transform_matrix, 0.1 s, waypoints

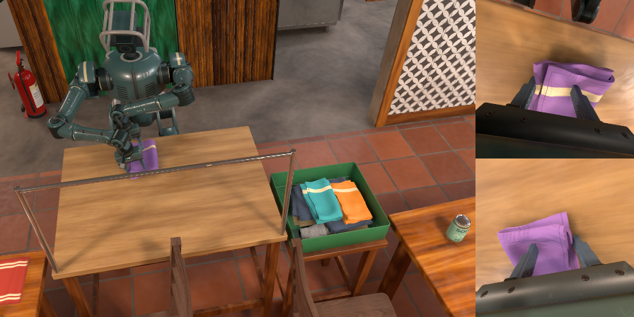R 472 -46 820, -11 18 -98, 0 -98 -18, 63. L 344 -44 821, 12 20 -97, 1 98 20, 60. Base. Camera 1945 79 2242, -70 16 -69, 21 98 1
right matrix: 0.994 0.000 -0.113 0.472 0.020 -0.984 0.178 -0.046 -0.111 -0.179 -0.978 0.820; gripper: 0.063
left matrix: -0.993 0.005 0.119 0.344 0.029 0.979 0.200 -0.044 -0.116 0.202 -0.972 0.821; gripper: 0.060
base: 0.000 0.000 0.000

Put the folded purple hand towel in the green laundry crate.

right matrix: 0.993 0.007 -0.119 0.472 0.032 -0.978 0.207 -0.041 -0.115 -0.209 -0.971 0.817; gripper: 0.053
left matrix: -0.992 0.004 0.128 0.344 0.032 0.975 0.221 -0.039 -0.124 0.223 -0.967 0.819; gripper: 0.053
